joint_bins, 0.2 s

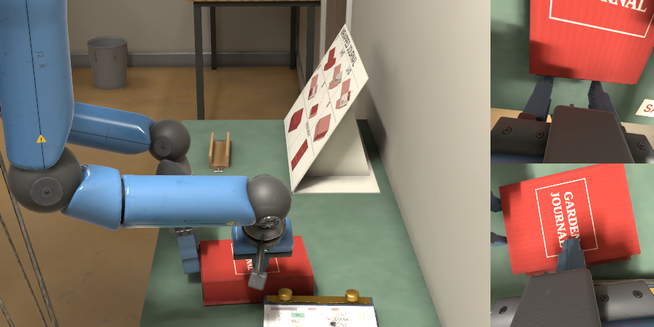R joints 21 -9 91 34 -77 -86, 413 -213 59, 29 47 -83, 86 -52 1, 0. L joints -46 4 78 6 -73 15, 347 -97 35, 5 -19 -98, -51 -85 14, 50. Torso joints 845. Base. Camera -285 -1153 792, 53 74 -42, 81 -58 -1

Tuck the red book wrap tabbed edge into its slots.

128 128 128 128 128 128 4 128 129 127 128 128 128 136 128 128 128 128
